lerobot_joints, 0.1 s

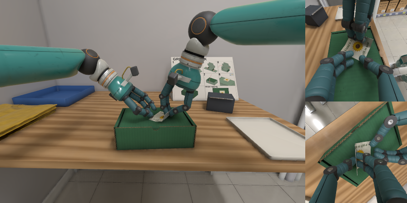R joints 81 37 -61 71 82 -74 -9, 592 -56 102, 17 28 -95, 51 80 32, 0, tips 0 -6 144, 12 5 146, -12 6 146. L joints 73 27 -44 46 105 -71 9, 608 10 95, 1 -76 -65, -99 10 -13, 12, tips 0 15 146, 12 -14 146, -12 -13 146. Torso joints 481. Base. Head 0 18. Camera 200 0 260, 95 0 -31, 0 -100 0
{"right_j1.pos": 81.2, "right_j2.pos": 36.5, "right_j3.pos": -61.4, "right_j4.pos": 71.1, "right_j5.pos": 81.7, "right_j6.pos": -74.1, "right_j7.pos": -8.8, "right_grip.pos": 0, "right_thumb_x.pos": 0.0, "right_thumb_y.pos": -5.9, "right_thumb_z.pos": 144.1, "right_index_x.pos": 11.5, "right_index_y.pos": 5.0, "right_index_z.pos": 146.0, "right_middle_x.pos": -11.5, "right_middle_y.pos": 5.7, "right_middle_z.pos": 145.5, "left_j1.pos": 72.8, "left_j2.pos": 27.2, "left_j3.pos": -44.4, "left_j4.pos": 46.4, "left_j5.pos": 105.1, "left_j6.pos": -70.6, "left_j7.pos": 8.9, "left_grip.pos": 9, "left_thumb_x.pos": 0.0, "left_thumb_y.pos": 15.5, "left_thumb_z.pos": 145.5, "left_index_x.pos": 11.5, "left_index_y.pos": -13.8, "left_index_z.pos": 146.3, "left_middle_x.pos": -11.5, "left_middle_y.pos": -12.7, "left_middle_z.pos": 146.0, "t1.pos": 480.9, "forward.pos": 0.0, "left.pos": 0.0, "turn_left.pos": 0.0, "pan.pos": -0.1, "tilt.pos": 18.1}

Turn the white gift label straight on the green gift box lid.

{"right_j1.pos": 81.4, "right_j2.pos": 36.8, "right_j3.pos": -61.3, "right_j4.pos": 71.4, "right_j5.pos": 81.8, "right_j6.pos": -74.4, "right_j7.pos": -8.8, "right_grip.pos": 0, "right_thumb_x.pos": 0.0, "right_thumb_y.pos": 19.8, "right_thumb_z.pos": 127.3, "right_index_x.pos": 11.5, "right_index_y.pos": -19.0, "right_index_z.pos": 132.0, "right_middle_x.pos": -11.5, "right_middle_y.pos": -14.9, "right_middle_z.pos": 134.2, "left_j1.pos": 72.8, "left_j2.pos": 26.6, "left_j3.pos": -44.7, "left_j4.pos": 45.2, "left_j5.pos": 104.8, "left_j6.pos": -70.6, "left_j7.pos": 8.6, "left_grip.pos": 15, "left_thumb_x.pos": 0.0, "left_thumb_y.pos": 15.0, "left_thumb_z.pos": 145.0, "left_index_x.pos": 11.5, "left_index_y.pos": -14.1, "left_index_z.pos": 146.2, "left_middle_x.pos": -11.5, "left_middle_y.pos": -25.2, "left_middle_z.pos": 150.9, "t1.pos": 480.2, "forward.pos": 0.0, "left.pos": -0.1, "turn_left.pos": 0.0, "pan.pos": -0.1, "tilt.pos": 18.1}
